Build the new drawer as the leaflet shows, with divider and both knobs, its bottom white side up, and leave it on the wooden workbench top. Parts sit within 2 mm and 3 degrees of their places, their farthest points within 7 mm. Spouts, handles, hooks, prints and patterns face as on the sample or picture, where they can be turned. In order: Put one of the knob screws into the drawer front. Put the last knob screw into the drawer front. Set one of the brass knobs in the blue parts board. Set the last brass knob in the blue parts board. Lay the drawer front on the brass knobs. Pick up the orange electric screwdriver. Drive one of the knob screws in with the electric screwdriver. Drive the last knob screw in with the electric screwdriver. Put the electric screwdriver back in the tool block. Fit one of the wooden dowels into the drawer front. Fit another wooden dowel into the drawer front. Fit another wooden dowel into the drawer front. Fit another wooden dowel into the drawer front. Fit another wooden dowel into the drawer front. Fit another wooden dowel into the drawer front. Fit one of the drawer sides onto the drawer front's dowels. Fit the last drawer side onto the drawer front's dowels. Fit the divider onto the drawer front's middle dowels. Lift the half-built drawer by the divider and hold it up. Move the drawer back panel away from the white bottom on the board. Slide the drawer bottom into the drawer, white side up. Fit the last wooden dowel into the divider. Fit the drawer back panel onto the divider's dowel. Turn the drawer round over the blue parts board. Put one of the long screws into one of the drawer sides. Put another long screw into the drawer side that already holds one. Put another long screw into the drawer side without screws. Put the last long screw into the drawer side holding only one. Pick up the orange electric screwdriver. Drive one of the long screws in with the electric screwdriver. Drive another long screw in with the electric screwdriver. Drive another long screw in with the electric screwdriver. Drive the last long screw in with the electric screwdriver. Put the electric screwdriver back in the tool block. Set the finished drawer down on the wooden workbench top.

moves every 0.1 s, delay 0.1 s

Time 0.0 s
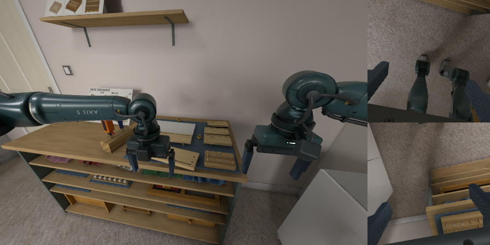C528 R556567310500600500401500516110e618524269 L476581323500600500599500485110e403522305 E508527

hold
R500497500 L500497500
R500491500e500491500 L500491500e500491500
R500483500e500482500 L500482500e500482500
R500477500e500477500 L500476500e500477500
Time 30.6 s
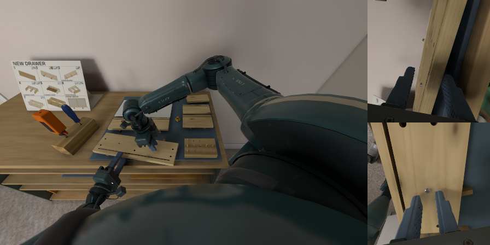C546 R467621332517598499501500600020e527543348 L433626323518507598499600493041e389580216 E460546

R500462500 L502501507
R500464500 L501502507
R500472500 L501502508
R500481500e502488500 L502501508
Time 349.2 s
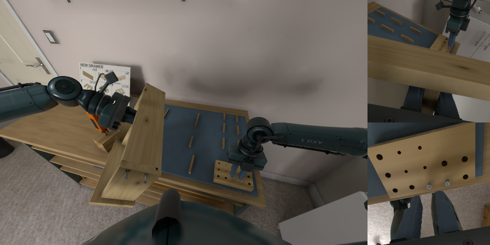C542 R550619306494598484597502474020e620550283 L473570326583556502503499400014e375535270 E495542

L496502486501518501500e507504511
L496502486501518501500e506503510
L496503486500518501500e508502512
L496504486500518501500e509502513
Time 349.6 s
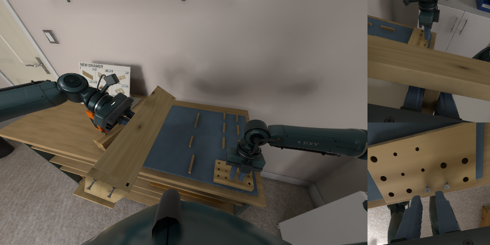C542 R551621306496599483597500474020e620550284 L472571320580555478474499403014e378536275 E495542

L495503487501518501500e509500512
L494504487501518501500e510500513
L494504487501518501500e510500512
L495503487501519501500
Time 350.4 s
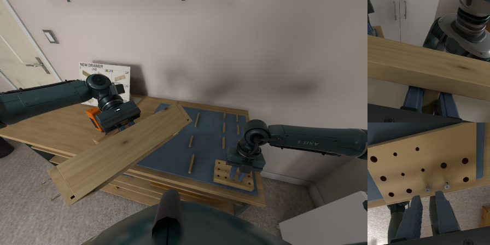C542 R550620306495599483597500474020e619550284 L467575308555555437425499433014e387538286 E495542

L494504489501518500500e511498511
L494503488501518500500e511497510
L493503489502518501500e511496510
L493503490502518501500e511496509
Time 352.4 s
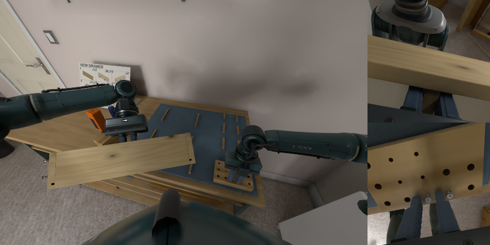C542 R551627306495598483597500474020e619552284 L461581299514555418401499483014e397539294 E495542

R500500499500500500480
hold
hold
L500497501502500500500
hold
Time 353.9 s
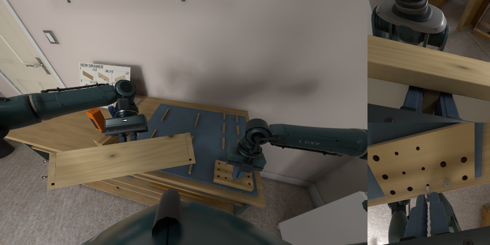C542 R550618306494598484597501474006e620550283 L461581299514556418401500483014e397539294 E495542

R491482498497500513500
R489486498496500517500
R488487498496500518500
R488487498497500518500
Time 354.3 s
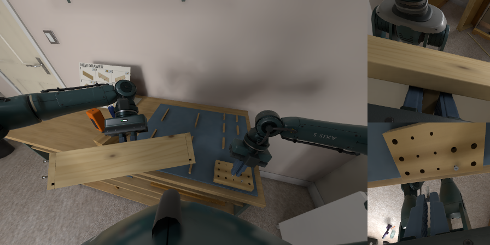C542 R546610306475595480595519473006e623548279 L461581299514556418401500483014e397539294 E495542

R488486498497500518500
R489486499497500518500
R489485499497500519500
R488485498496500519500
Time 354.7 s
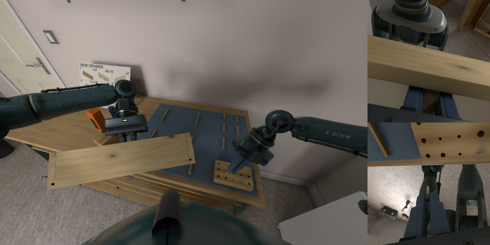C542 R541604305451584476586542472006e626547273 L461580299514556418401500483014e397539294 E495542

R489485499496501518500
R489485499497501518500
R489484498497500518500
R490484498497500518500
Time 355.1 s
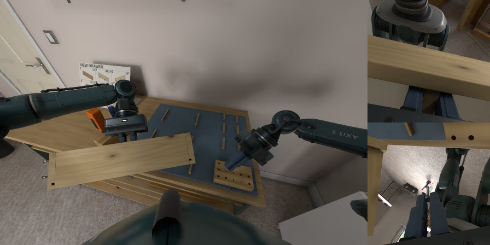C542 R536598305430566473571563469006e628547269 L461580299514556418401500483014e397539294 E495542

R490484499497500518500
R490484499496500518500
R491484499496500518500
R491484499497500518500
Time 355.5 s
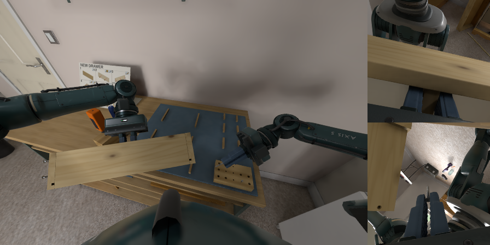C542 R532591304415543470552578465006e628549267 L461580299514556418401500483014e397539294 E495542

R491483499497500518500e499504502
R491483499496500518500e499504503
R492483499496500518500
R492483499497500518500
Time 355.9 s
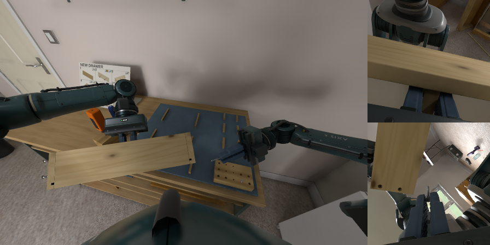C542 R528583304407518468530587461006e628551268 L461580299514556418401500483014e397539294 E495542

R492483499497501518500
R491486499497501515500
R490489498498500512500
R487493497499500507500
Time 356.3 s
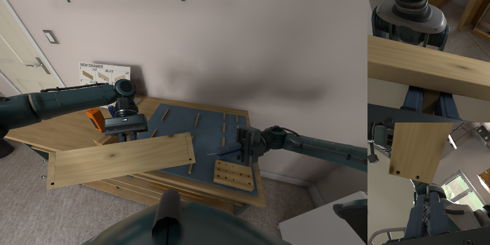C542 R524577304405494469508590458006e626555270 L461580299514556418401500483014e397539294 E495542

R486497497
R491499498
R497500499
hold
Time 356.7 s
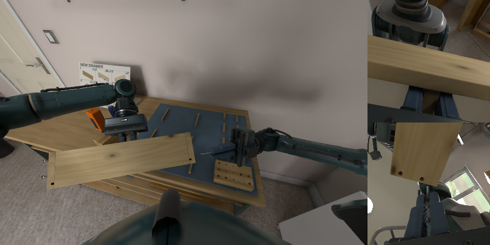C542 R519576303406489469504590457006e624558272 L461580299514556418401500483014e397539294 E495542

hold
R496498501500500499500
R492497504501501497500
R491496504501502497500
R492496502500502497500
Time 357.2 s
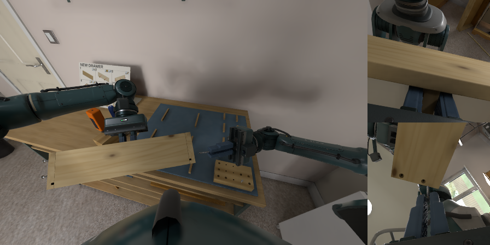C542 R517575304405491470506590458006e624558273 L461580299514556418401500483014e397539294 E495542

R494497500
R495498498
R495499497
R495499497
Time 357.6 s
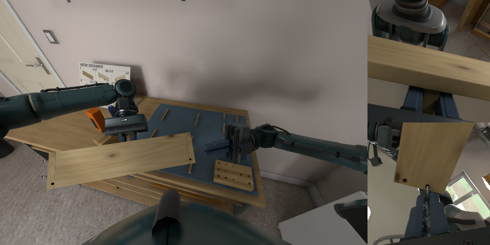C542 R514574305404494471507590457006e623558274 L461580299514556418401500483014e397539294 E495542

R493500497
R491500497
R490500498
R490500498499500500500
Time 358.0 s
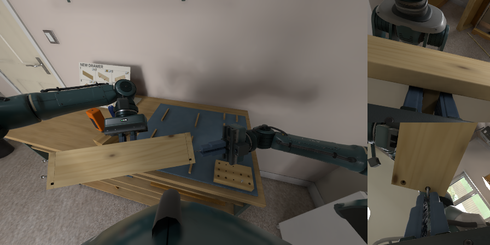C542 R511574304404494471507590457006e622559276 L461580299514556418401500483014e397539294 E495542

R494500498493500498500
R497499499485500497500
R498499500481500496500
R498499500480500496500
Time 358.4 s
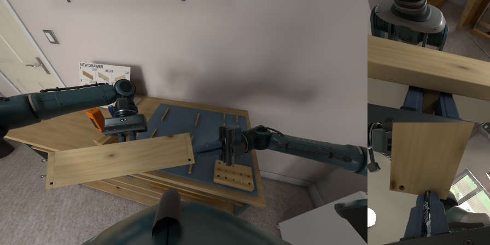C542 R509574303404493472509585448006e621560277 L461580299514556418401499483014e397539294 E495542

R497499500481500496500
R497499499481500496500
R497499499480500496500
R498499499480500497500
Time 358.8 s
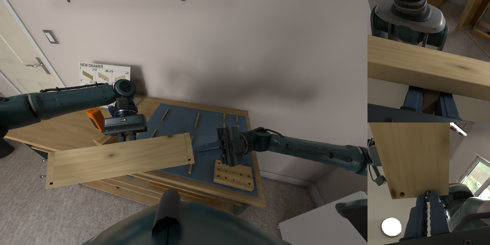C542 R509574304404490474513566426006e622559277 L460580299514556418401499483014e397539294 E495542

R498499500481501496500
R497500500482501496500e500495502
R497500499488500498500
R498500499
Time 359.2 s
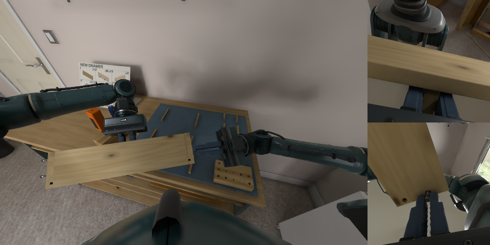C542 R509574304403488478515542411006e622558277 L460580299513556418401499483014e397539294 E495542

R503500500
R507499501
hold
R504500500
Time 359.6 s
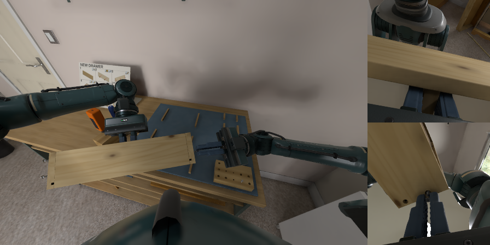C542 R510573304403488479515539409006e623557276 L461580299514556418401500483014e397539295 E495542

hold
hold
R501500500
R498501499500500500514
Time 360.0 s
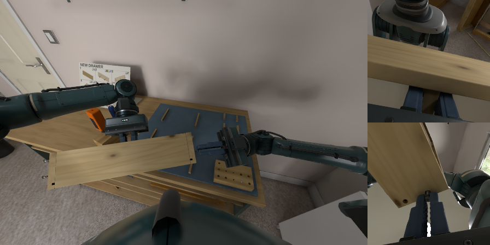C542 R510573304403488479515539409006e623557276 L462580299514556418402500483014e397539295 E495542

hold
hold
hold
hold
hold
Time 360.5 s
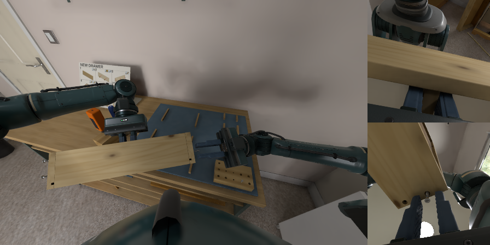C542 R509574304403488479515538409020e622557276 L461580299514556418401500483014e397539294 E495542

R502499500
R509499502
R518500503500500499500
R525505503501500495500
R527511502502500490500
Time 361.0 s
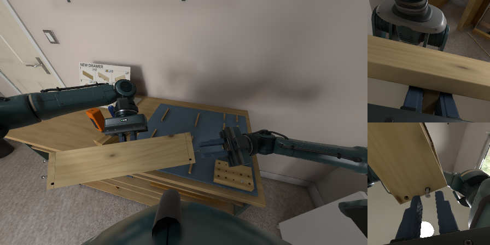C542 R513574305403488479515538409020e624556274 L461580299514556418401500483014e397539294 E495542

R523516501502500485500
R517519500503500482500
R514519499503500482500
R514520499503500482500
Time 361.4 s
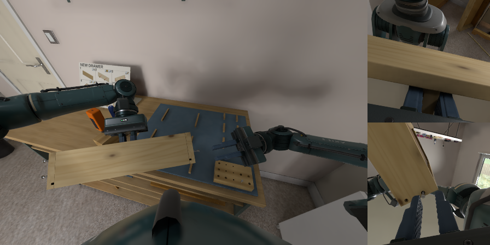C542 R523580305403509479523537410020e628550268 L461580299514556418401500483014e397539294 E495542

R514520499503500481500
R515520499503500481500
R516520499503500481500
R515519498503500482500
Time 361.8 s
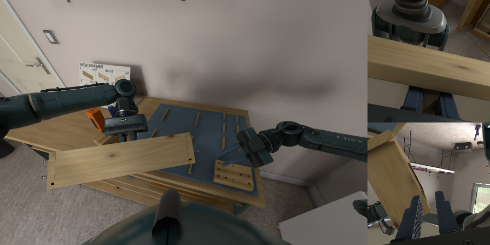C542 R530589305409536480533533411020e630546265 L461580299514556418401500483014e397539294 E495542

R516519499503500481500
R517519499503500481500
R517519499503500481500
R517519499503500481500
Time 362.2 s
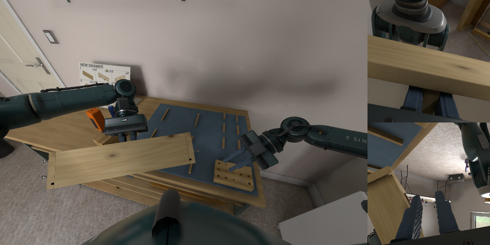C542 R537597305423561482541526412020e630544263 L461580299514556418401500483014e397539294 E495542

R517519499503500482500
R517519500503500482500
R517518500503500481500
R518517499503500481500
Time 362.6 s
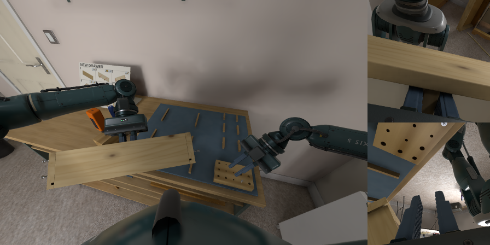C542 R544605305442580485546517413020e630543264 L461580299514556418401500483014e397539294 E495542

R519517499503501481500
R518517499503500481500
R517517500503500482500e495500513
R516516500503500484500e495500512
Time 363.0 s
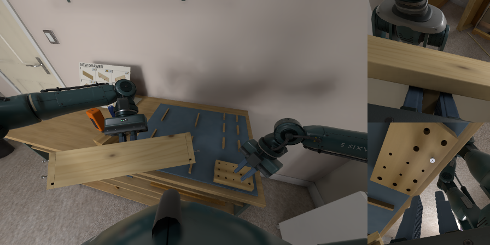C542 R552613305467594489550507413020e629544267 L461580299514556418401500483014e397539294 E495542

R512516500502500489500e495502510
R507517499501500494500
R503511499500500497500
hold
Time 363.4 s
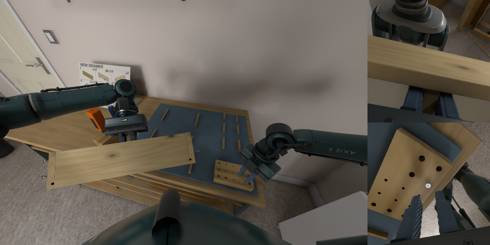C542 R557620305484598491550501414020e627545271 L461580299514556418401500483014e397539294 E495542

hold
R500505500
R500511501
R500513500
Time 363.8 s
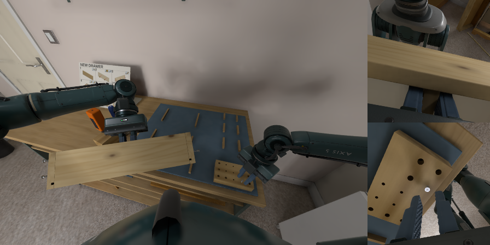C542 R557622305485598491550500414020e627545272 L461580299514556418401500483014e397539294 E495542

R500512499
hold
R501502500
hold
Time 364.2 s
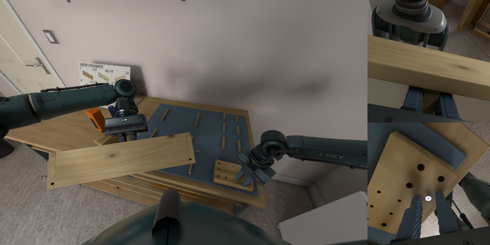C542 R557626305485598491550500414020e626547273 L461580299514556418401500483014e397539294 E495542

R500500499501501500480
hold
R500500499500500500500
hold
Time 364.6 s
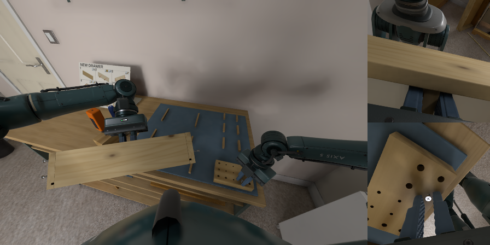C542 R557626305485599492550501413009e626547273 L461580299514556418401500483014e397539294 E495542

hold
hold
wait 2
R501491500
R501481500
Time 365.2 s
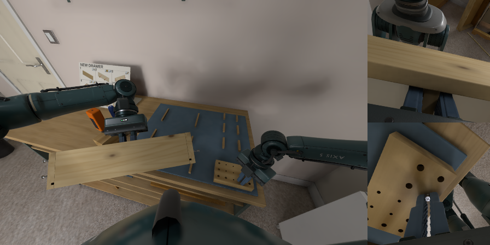C542 R557626305485599492550500413006e626547273 L461580299514556418401500483014e397539294 E495542

R500473500500500501500
R498470500500499503500
R493474501499499508500
R488480502499498513500
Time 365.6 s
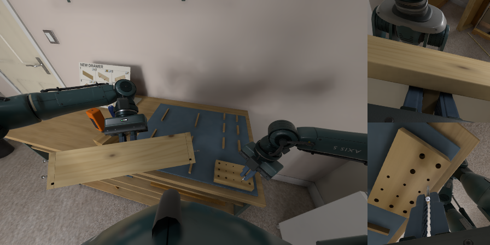C542 R557614305482598492550502414006e628544270 L461580299514556418401500483014e397539294 E495542

R485483503499498517500
R484483504499498518500
R484482504499498519500
R484482504499498519500
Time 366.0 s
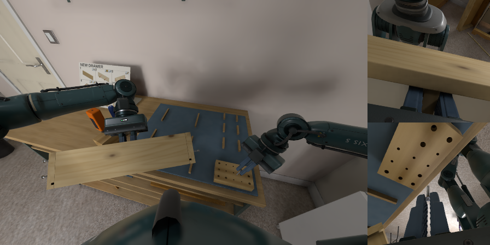C542 R550607307459590489551513415006e629543266 L461580299514556418401500483014e397539294 E495542

R485482503499498519500
R485481503499497518500
R485481503499497518500
R485481503499498519500
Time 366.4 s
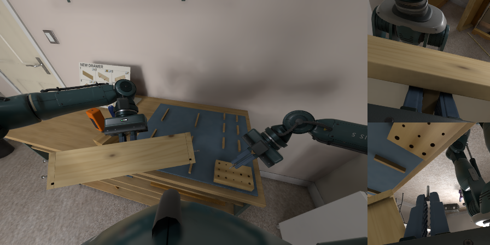C542 R543599308436575486549526417006e630542263 L461580299514556418401500483014e397539294 E495542

R485481503499498519500
R486480503499498518500
R486480503499498518500
R486480503499498519500
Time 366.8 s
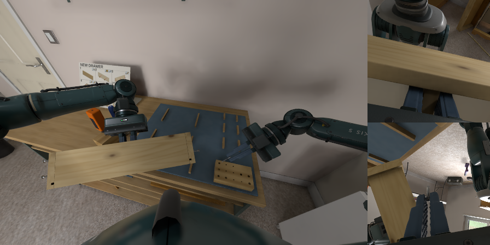C542 R537590310418555483542538418006e630543264 L461580299514556418401500483014e397539294 E495542

R486480503499497519500
R487480503499497519500e496502511
R487479503499498519500e496503510
R488479503499498518500e496507509
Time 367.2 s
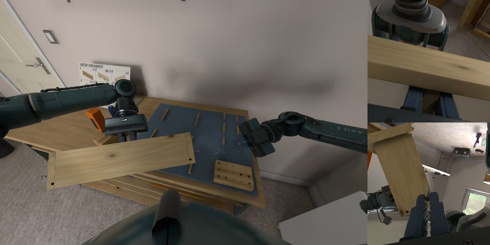C542 R531582312407530479534548419006e629545267 L461580299514556418401500483014e397539294 E495542

R488480503499498518500
R489480503499498518500
R489480503499498518500
R489481503499498517500
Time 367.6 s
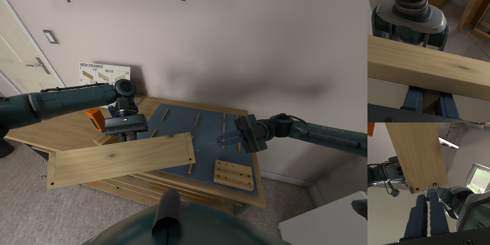C542 R525573313403504476522554419006e627549271 L461580299514556418401500483014e397539294 E495542

R487486501499498513500
R485491499500499509500
R483495497
R484498496500500501500
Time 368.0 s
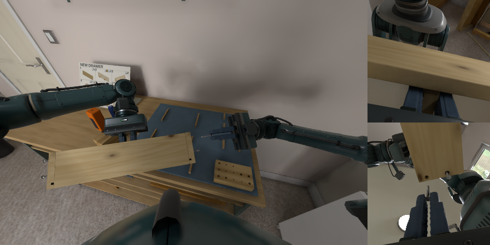C542 R519568314404487474514557419006e623554277 L461580299514556418401500483014e397539294 E495542

R491500497
R497500499
hold
hold
R497502500
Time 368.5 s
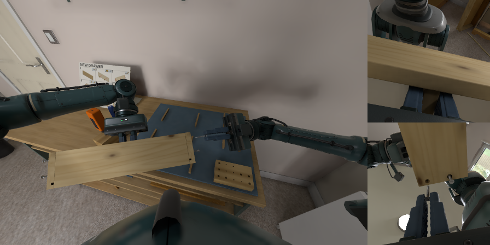C542 R516568313405486474514557419006e622555279 L461580299514556418401500483014e397539294 E495542

R494504500
R494502499
R495499498
R495498498
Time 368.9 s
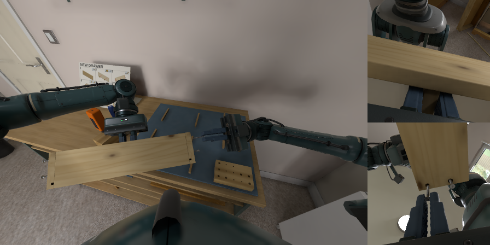C542 R514569313404486474514557419006e621556280 L461580299514556418401500483014e397539294 E495542

R495498498
R493499497
R491500497
R490500497
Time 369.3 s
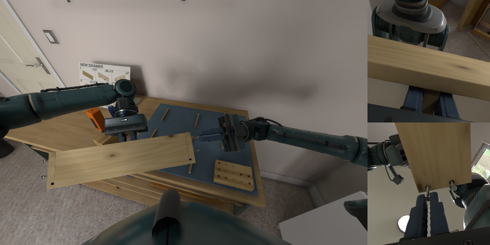C542 R511568312405486474514557419006e620556281 L461580299514556418401500483014e397539294 E495542

R490500498499500500500
R494500499492500498500
R497500500485500496500
R498500499481500496500
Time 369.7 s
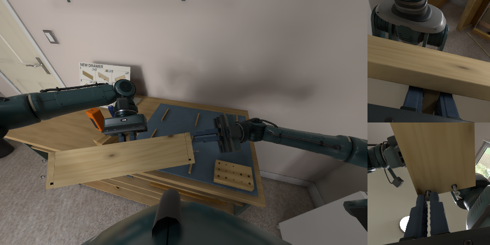C542 R508568312404486474514553417006e619557282 L461580299514556418401499483014e397539294 E495542

R498500499480500496500
R498500499480500496500
R498499499481500496500
R497500499481500496500
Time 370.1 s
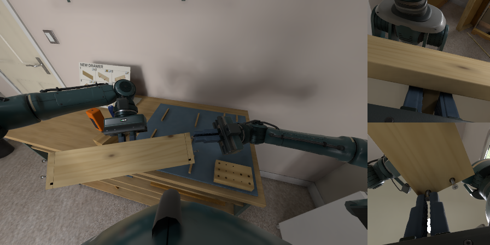C542 R508568312403484479516527405006e620556281 L461580299514556418401499483014e397539294 E495542

R497500499480500496500e501494501
R497500499480500496500
R498500499482500496500 L503497501
R498500499488499498500
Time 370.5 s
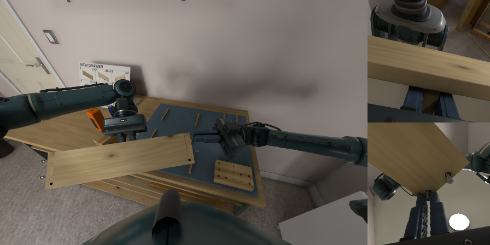C542 R507568313402485485516498401006e621554281 L461580298514556418401499483014e397539294 E495542

hold
R502499499
R506499500
R506499500500500500500
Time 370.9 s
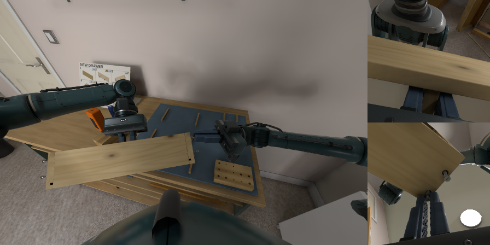C542 R508568313402485486516488402006e621553280 L461580298514556418401500483014e397539294 E495542

hold
R503500500
hold
hold
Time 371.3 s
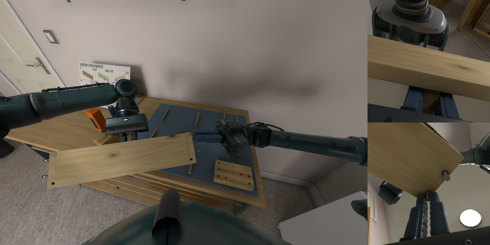C542 R509568313402485486516488402006e622553280 L462580299514556418401500483014e397539295 E495542

R501500500
R499500500500500500514
R498500500
hold
hold
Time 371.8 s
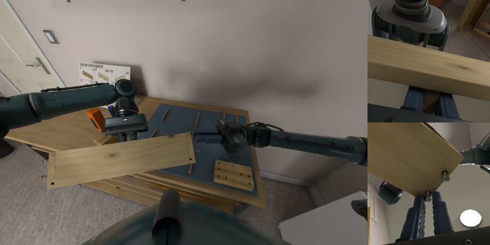C542 R508568313402485486516488402016e621553280 L461580299514556418401500483014e397539294 E495542

hold
hold
R502500499
R510500501
